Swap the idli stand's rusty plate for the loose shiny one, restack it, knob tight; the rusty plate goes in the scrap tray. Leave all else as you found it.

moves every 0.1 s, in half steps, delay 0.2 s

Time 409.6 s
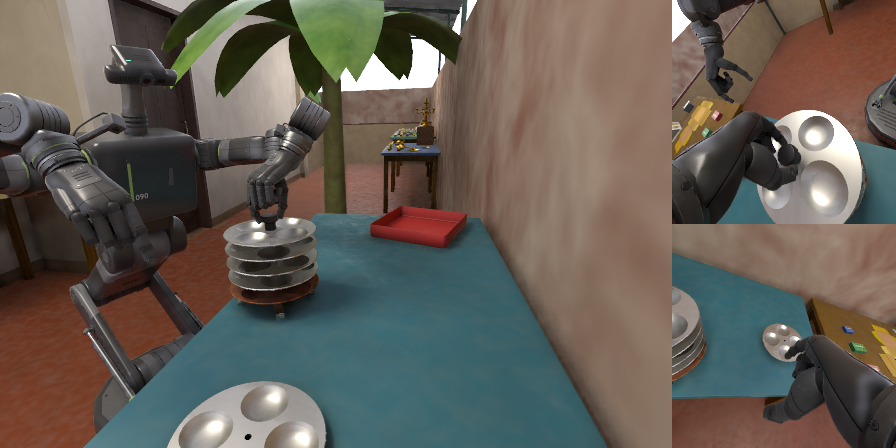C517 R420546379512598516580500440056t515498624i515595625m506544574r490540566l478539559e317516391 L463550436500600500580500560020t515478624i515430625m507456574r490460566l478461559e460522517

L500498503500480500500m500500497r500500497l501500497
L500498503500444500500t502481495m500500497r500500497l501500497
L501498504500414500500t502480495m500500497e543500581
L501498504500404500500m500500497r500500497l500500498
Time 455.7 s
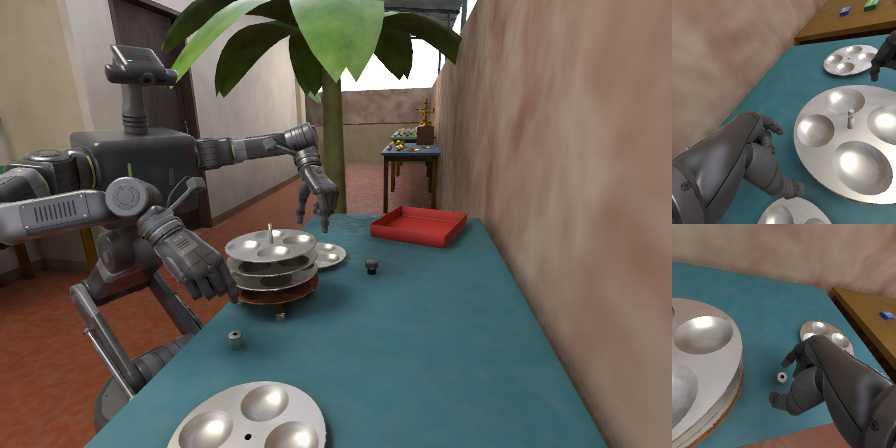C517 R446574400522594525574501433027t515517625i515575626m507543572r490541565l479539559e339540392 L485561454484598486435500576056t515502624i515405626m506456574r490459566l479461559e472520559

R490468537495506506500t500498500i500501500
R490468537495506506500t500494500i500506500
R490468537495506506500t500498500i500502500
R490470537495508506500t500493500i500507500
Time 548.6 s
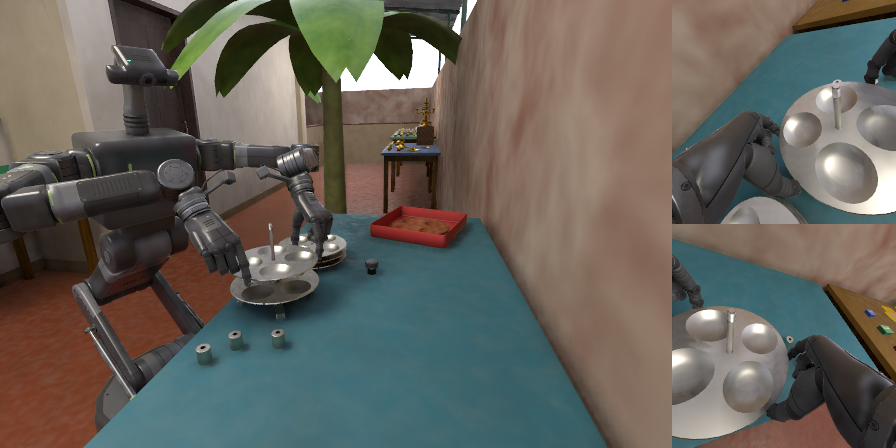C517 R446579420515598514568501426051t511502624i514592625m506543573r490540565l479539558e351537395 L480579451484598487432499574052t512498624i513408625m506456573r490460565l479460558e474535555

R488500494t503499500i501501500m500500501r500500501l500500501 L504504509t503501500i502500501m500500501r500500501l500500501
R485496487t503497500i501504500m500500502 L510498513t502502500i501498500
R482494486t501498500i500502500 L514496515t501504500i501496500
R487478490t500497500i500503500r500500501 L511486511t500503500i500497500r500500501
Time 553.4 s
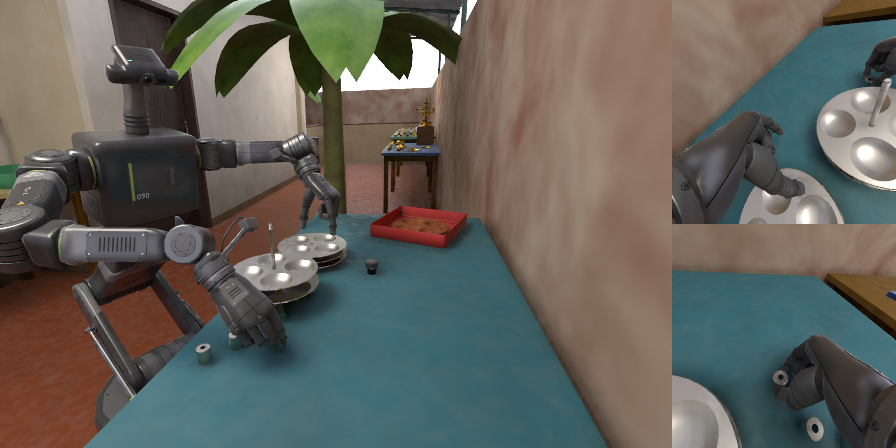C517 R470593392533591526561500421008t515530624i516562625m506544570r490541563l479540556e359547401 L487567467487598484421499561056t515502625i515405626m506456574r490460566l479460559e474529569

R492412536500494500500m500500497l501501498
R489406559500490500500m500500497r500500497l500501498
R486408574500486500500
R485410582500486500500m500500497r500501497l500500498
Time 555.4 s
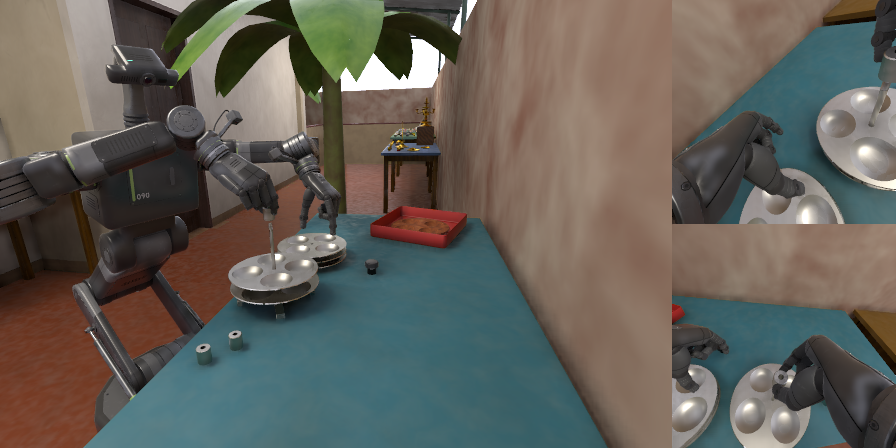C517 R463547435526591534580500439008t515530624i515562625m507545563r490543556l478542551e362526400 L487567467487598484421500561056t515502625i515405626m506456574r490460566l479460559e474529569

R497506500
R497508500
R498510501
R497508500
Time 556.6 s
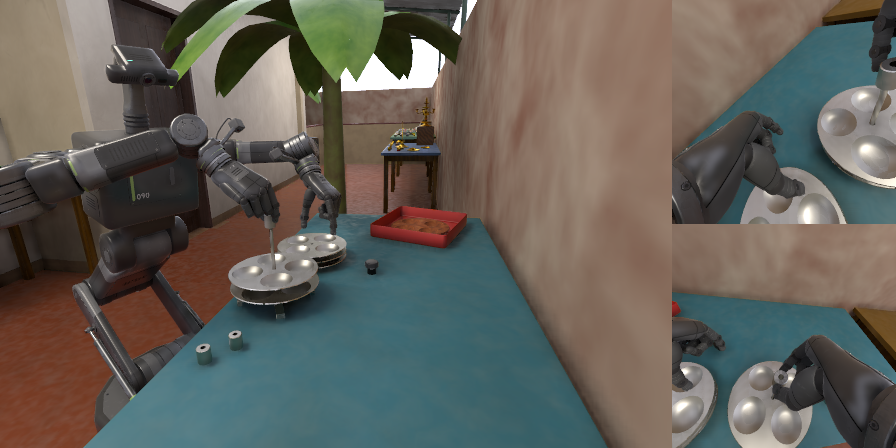C517 R463553435526591533579500439008t515530624i515562625m507545563r490543556l478542551e361529400 L488568470487598484422499563056t515502625i515405626m506456574r490460566l479460559e473530572

R498588501 L534520590500518500500
R496578501 L536522593500520500500
R496560501 L536524593500518500500
R497540500t502511497i502488496 L536530593500518500500e470502573
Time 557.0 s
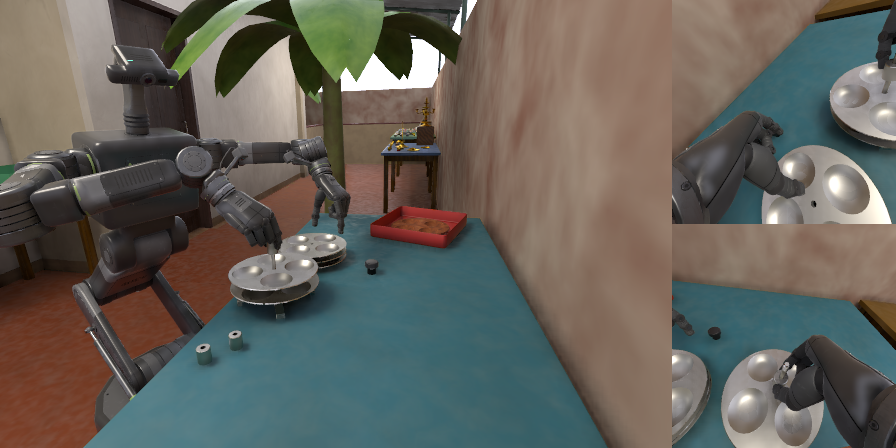C517 R463570435525591533579500439008t515530624i515562625m507545563r490543556l478542551e360537399 L495572486485598486430499571056t515502625i515405626m506456574r490460566l479460559e469532588

R497518500500498500500t501504499i501496499 L532534588500518500500
Rt500499500i500501500 L529536581499518498500
Rt500498500i500501500 L521532560499514498500
R497494500500502500500t500498500i500501500 L514526537500510500500
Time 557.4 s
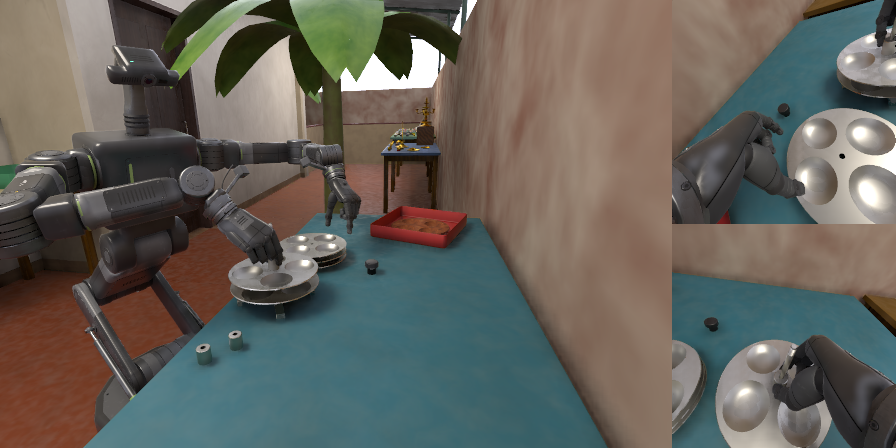C517 R463576435525591533580500440010t515530624i515564626m507545563r490543556l478542551e359540399 L502579504484598487439500579056t515502625i515405626m506456574r490460566l479460559e463533602

R492482493t500497500i500501500 L506512518
R489462489
R485438484t500492500i500509499m500500502r500498502l500499501
R486420485498502501500t500498501i499504500m500498506r500498506l501498505
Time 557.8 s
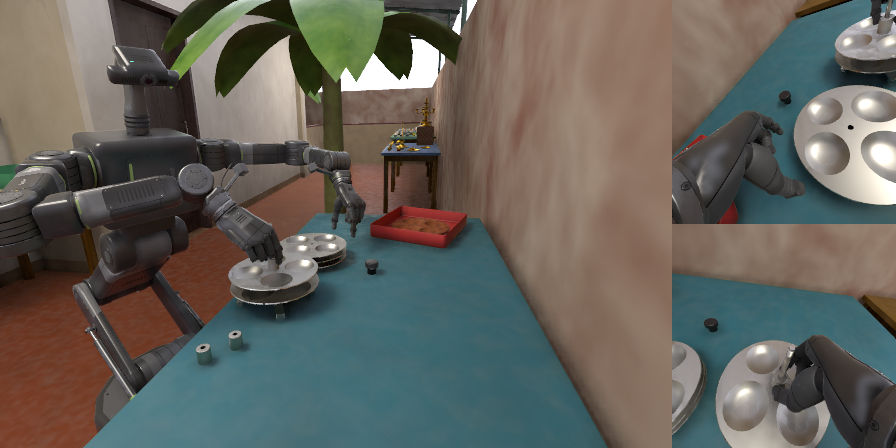C517 R462572434525591533579500439013t514527624i515565626m507545563r490543556l478542551e359539399 L504583510483598488443500582056t515502625i515405626m506456574r490460566l479460559e462534604

R491400494497506502500t501493501i500508500m500500506r500500505l500499503
R496390511496508505500t501497500i500503500m500500506r500499503l501498505
R497392535495510506500t500492500i500508500m500500502r500500502l500499504
R495408556495510506500t500499500i500501500m500499505r500500502 L498498501
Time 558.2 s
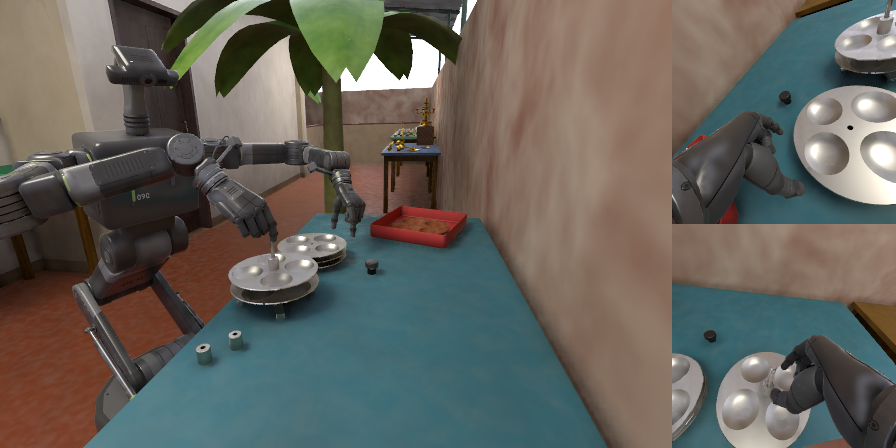C517 R460554433525592531577500436023t515520624i515573626m507544569r490541561l478540555e360529399 L504583509483598488443500582056t515502625i515405626m506456574r490460566l479460559e462534604

R494430580494512505500t500495500i500505500r500500502
R490452599494510505500t500498500i500501500r500500502l501500501
R489478611494510505500t500492500i500507500r500500502
R491498613495510506500t500498500i500501500r500500502
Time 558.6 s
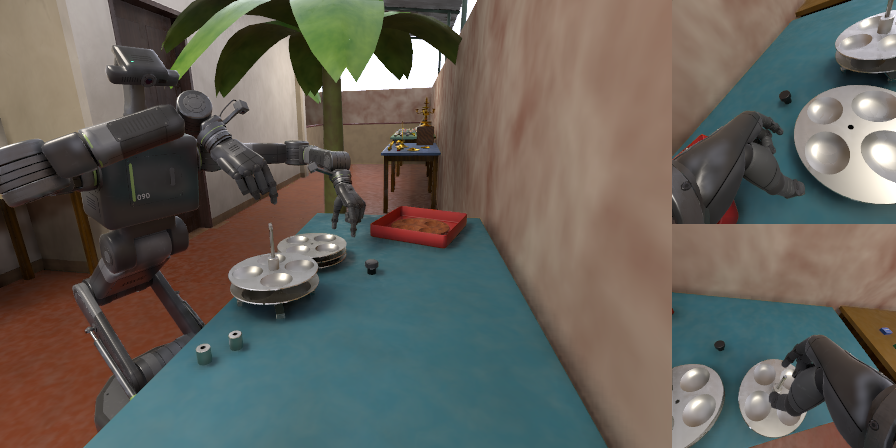C517 R459539448523594525572501430030t515516624i515578626m507543574r490541564l478539559e370517406 L504583510483598488443500582056t515502625i515405626m506456574r490460566l479460559e462534604

R491524607495510506500t500494500i500506500
R493544596495510506500t500498500i500502500
R493570573496510505500t500493500i500508500r500500501
R494590552496510505500t500498500i500502500
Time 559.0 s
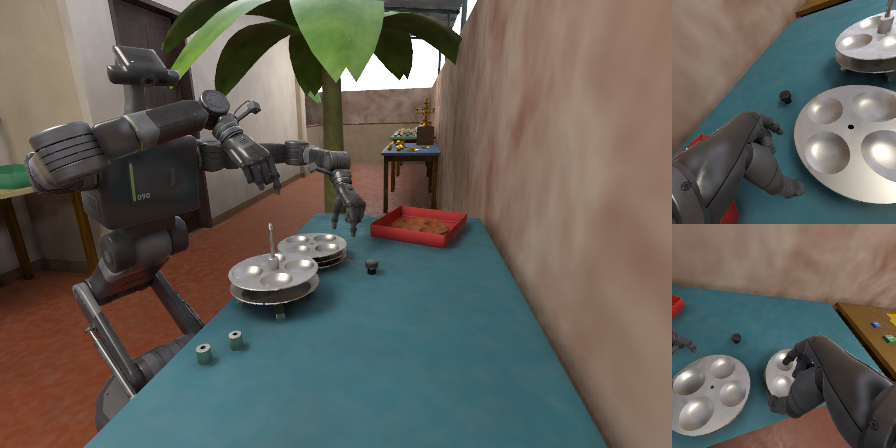C517 R458543470521596520566501425038t515510624i515583626m507543574r490541565l479539559e383513418 L504583510483598488443500582056t515502625i515405626m506456574r490460566l479460559e462534604

R495606529495510504500t500493500i500506500
R497610512495510504500t500497500i500503500
R497612502496508505500t500492500i500508500
R498604501496508505500t500497500i500503500
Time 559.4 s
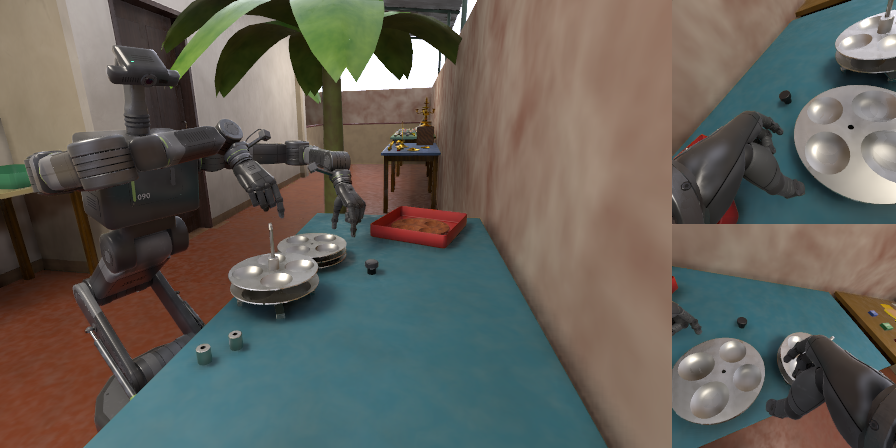C517 R458564477519597515561500421047t515505624i515589626m507543574r490541566l479539559e389521423 L504583510483598488443500582056t515502625i515405626m506456574r490460566l479460559e462534604

R497582500495506504500t500495500i500505500
R497556500497504502500
R497526500
R497510500
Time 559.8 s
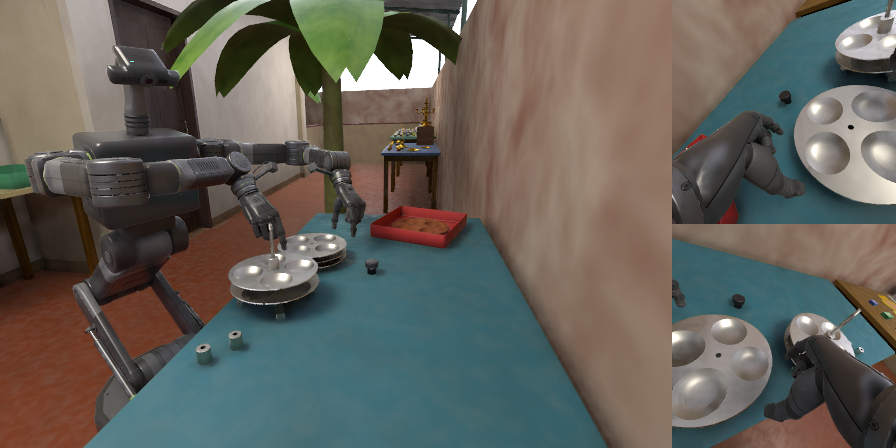C517 R458582477517598512557500418055t515499624i515595626m507543574r490541566l479539559e392529426 L504583510483598488443500582056t515502625i515405626m506456574r490460566l479460559e462534604

hold
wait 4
R496496498
hold
hold
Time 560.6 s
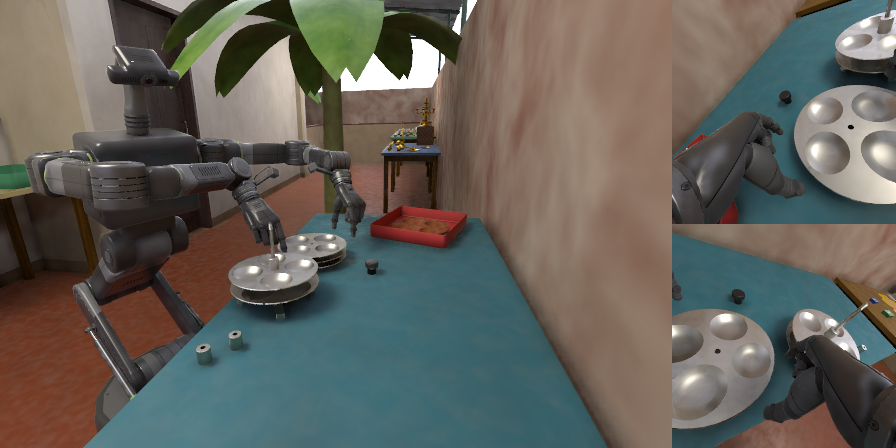C517 R458583477516598512557500418056t515498624i515596626m507543574r490541566l479539559e392530426 L504583510483598488443500582056t515502625i515405626m506456574r490460566l479460559e462534604

hold
R501510502 L495508496
R505520504500500497500t500502500i500499500 L491520494t500498500i500502500
R508526507t500501500i501500500 L486526491t500499500i500501500r500500499
R509522508t500501500m500500499r500500499 L483522491t500499500i500501500r499500500
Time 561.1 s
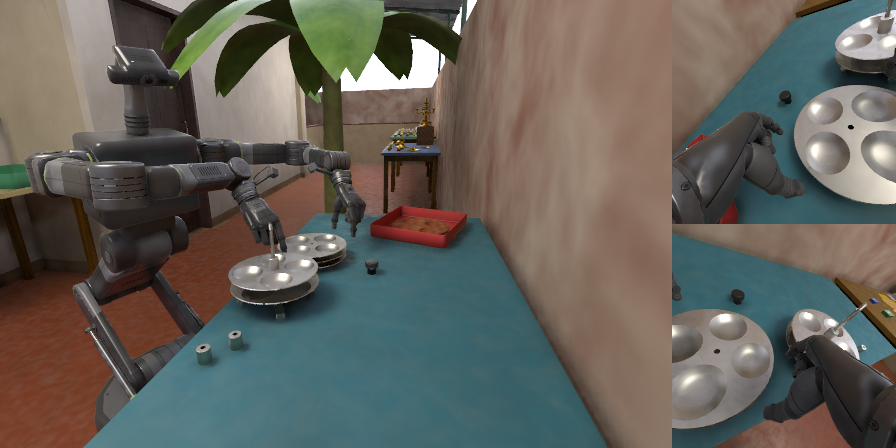C517 R458585477517598512557500418056t515498624i515596626m507543574r490541566l479539559e392531426 L504584509483598488443500582056t515502625i515405626m506456574r490460566l479460559e462535604

R510514510t500503500i500497500m499500500r500499500e508524517 L481512489i500501500r499500500
R513504510t500504500e507524515 L481504489r500500499
R512500509t500504500m500500501e508516514 L484498489t500496500i500504500r501500500
R509498508i500497500e508506514 L486496491
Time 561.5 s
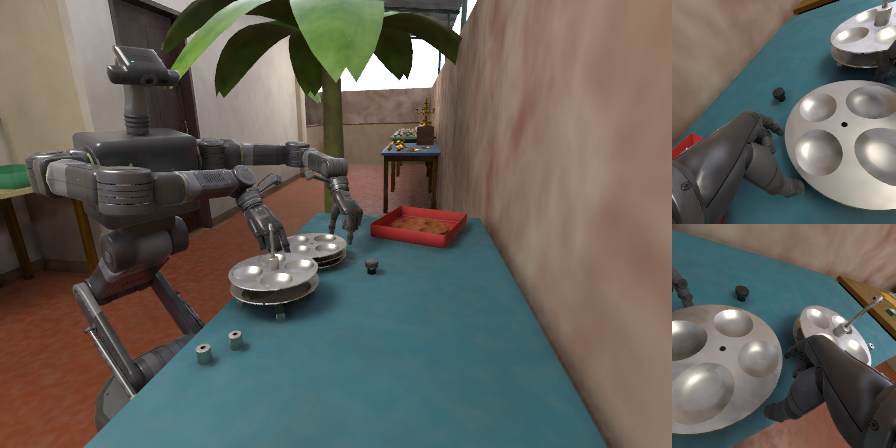C517 R460589479517598512557500418052t515501624i515593626m506543574r490540566l479539559e393535429 L501589507483598488443500582054t515500625i515407626m506456574r489460566l479460559e462535603

R505482506500500500500i500501500r500501500 L488482494
R501462502i501500500m500500499r500501499 L491462494t501499500i501502500
R498434491l500500499 L489436489500500500500m500500499r499500499l500500499
R494416479502498499500m500500498r500500499 L486416475
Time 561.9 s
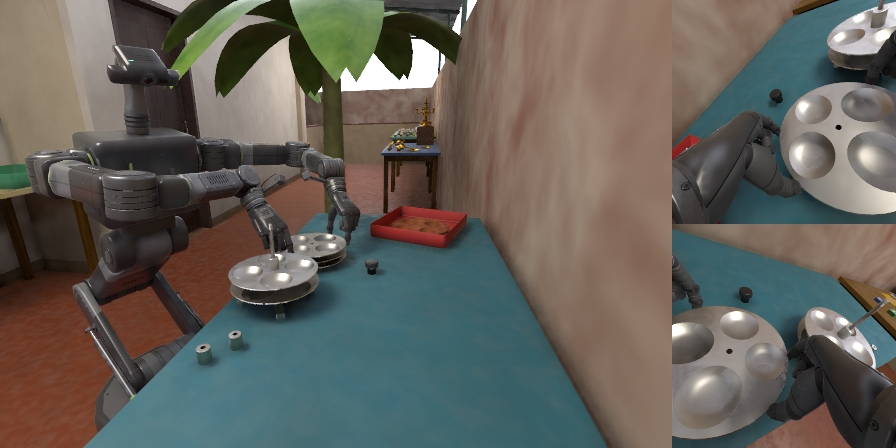C517 R462587480517598512557500418051t511502624i514593626m506543574r490540566l479539559e394534430 L500587506483598488442500582052t512499624i513407625m506456574r491460566l479460559e462535603

R490410460502496499500 L479410456500498500500i502503501
R483416442500496500500 L473414442500498500500
R482418431500494500500 L471418432500496500500e527476447
R481418429500494500500 L469420430500496500500e526472445
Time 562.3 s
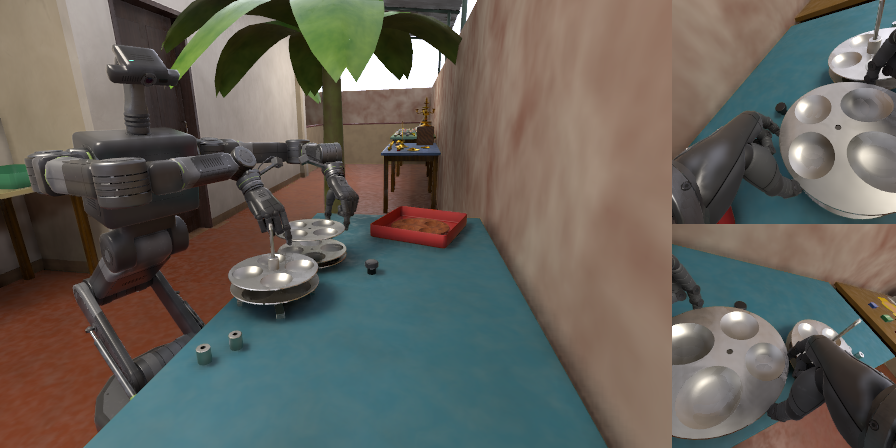C517 R461572474517598512558500419051t511503624i514593625m506543573r490540565l479539558e390525423 L498572501484598488441500581052t512499624i513407625m506456573r490460565l479460559e465532598

R481420429500494497500 L469420430500496500500
R478420429500494497500 L468420429500496500500
R477426424500494500500 L466426426500496500500
R478432419500494500500 L464432420500496500500
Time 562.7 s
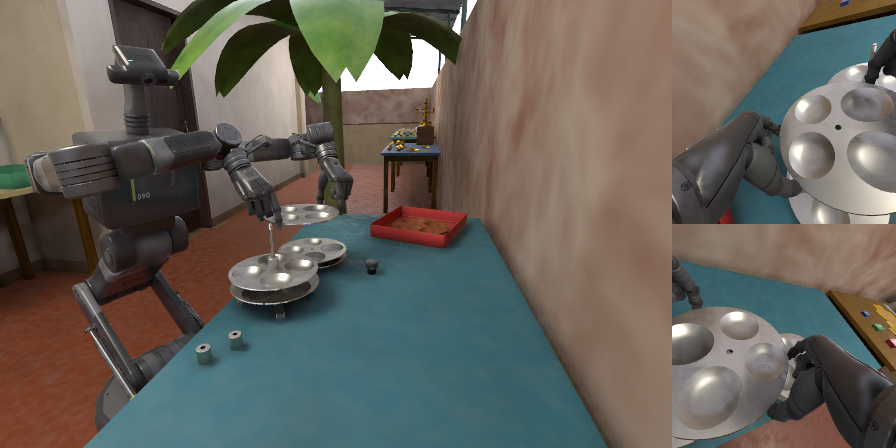C517 R457557459517598513561500421051t511503624i514593625m506543572r490540565l479539558e379518413 L493557488484598488438500578052t512499624i513407625m506456573r490460565l478460559e470526586

R476448413500494500500 L463446415500496500500
R474458407502494499500 L462456408497496500500e510468411
R471474403502494499500 L460474405497496500500e505470411
R473488402499494498500 L460488405499496498500
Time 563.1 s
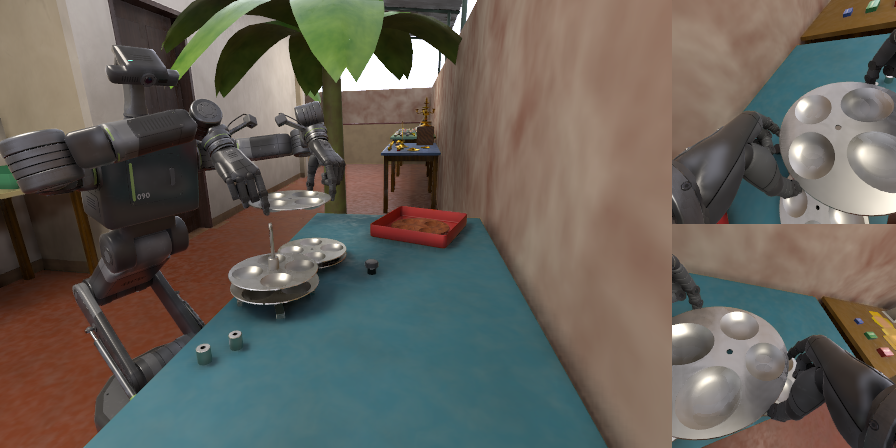C517 R452546442516598513564500423051t511503624i514593625m506543572r490540565l479539558e367515404 L488546472484598487435499576052t512499624i513408625m506456573r490460565l478460559e473520570

R474510414499494498500 L462510414500496500500
R481530432 L469530430
R488540461 L480540457
R496538485500498500500 L488538481
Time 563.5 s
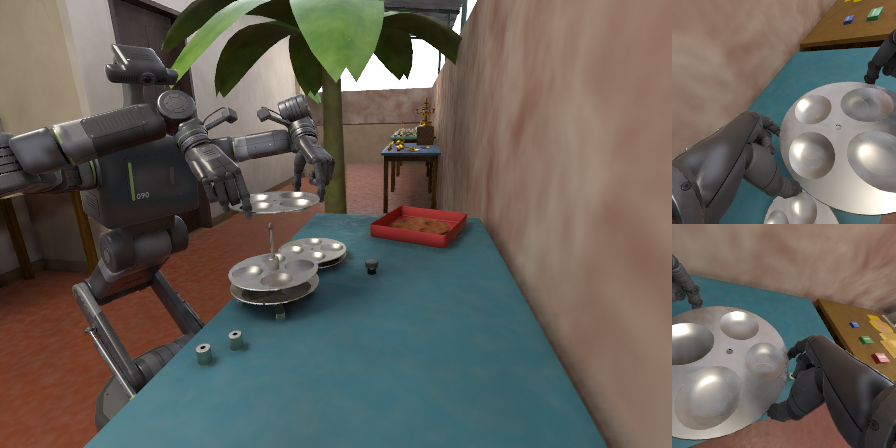C517 R447546424515598514567500426051t511503624i514593625m506543572r490540565l479539558e354518397 L481546455485598487432499573052t512499624i513408625m506456573r490460565l478460559e473518555

R500522503 L492522496
hold
hold
hold
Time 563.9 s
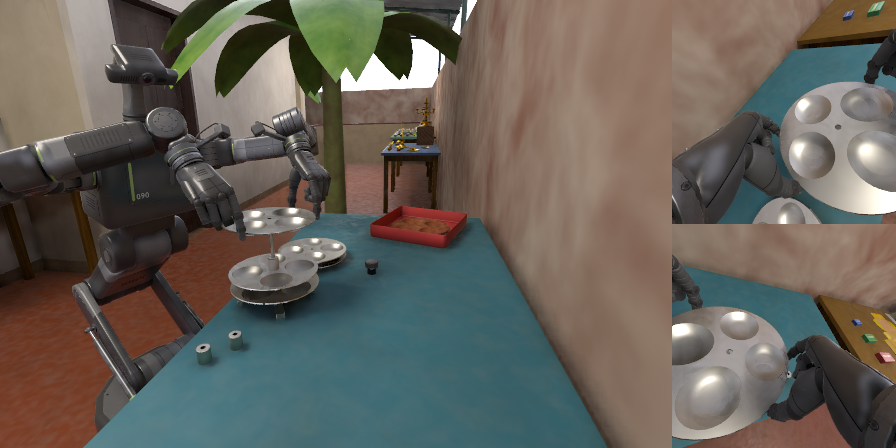C517 R446552420515598514567500426051t511503624i514593625m506543572r490540565l479539558e352521396 L480552451485598487432500573052t512499624i513408625m506456573r490460565l478460559e473521553

hold
R502500506 L494500499
R500502507 L494504502
R500506507 L494506502
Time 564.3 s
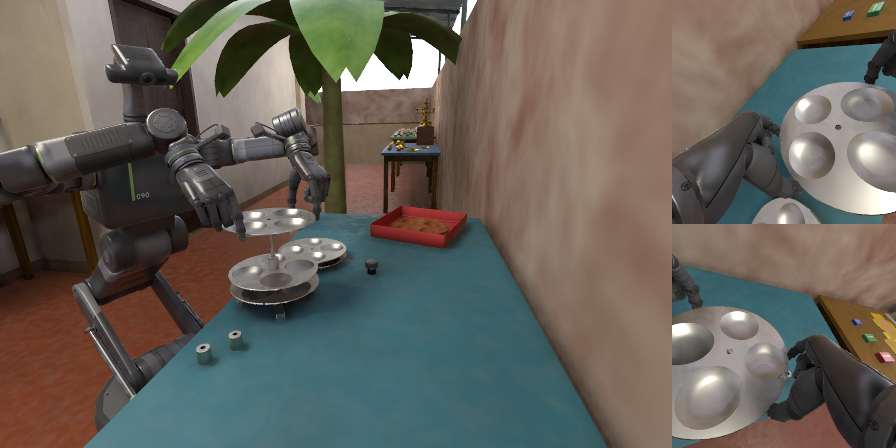C517 R446553419515598514567500426051t511503624i514593625m506543572r490540565l479539558e352521396 L480553451485598486432500573052t512499624i513408625m506456573r490460565l478460559e473521553

R500506507 L493506500
R499508506 L493508498
R499506506 L493508498
R501504504 L494504499
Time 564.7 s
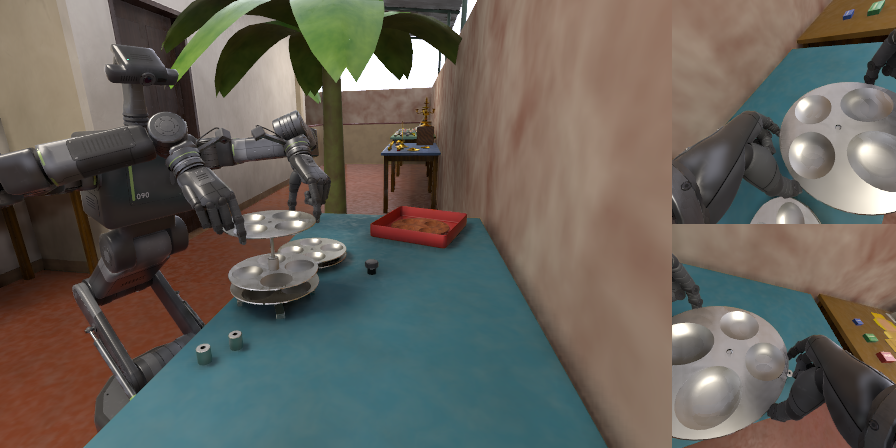C517 R446555420515598514567500426051t511503624i514593625m506543572r490540565l479539558e352522396 L480555451485598486432500573052t512499624i513408625m506456573r490460565l478460559e473522554

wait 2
L493496498
hold
R501502504 L493502498
R499512506 L494514499
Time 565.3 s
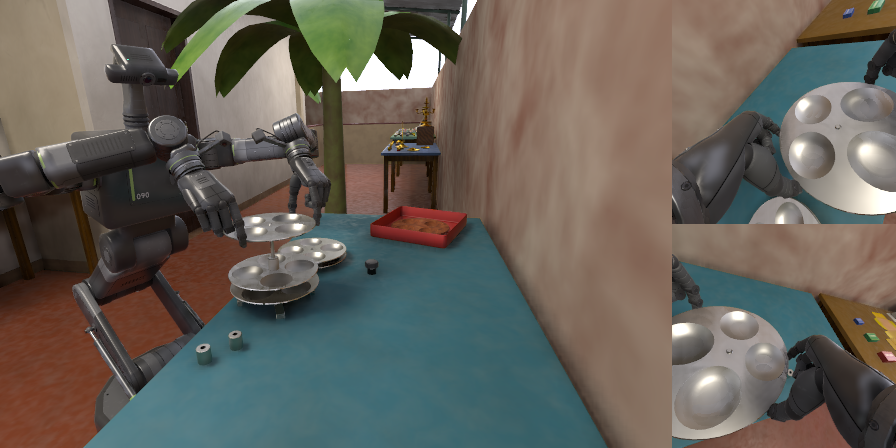C517 R446556420515598514567500426051t511503624i514593625m506543572r490540565l479539558e352523396 L480556451485598487432500573052t512499624i513408625m506456573r490460565l478460559e473523554

R499532506 L494532499
R501550504 L493550498
R501562504 L494562499t502498500r500500499e502526499
R498560504r500500499 L494560499m500500499e501524502
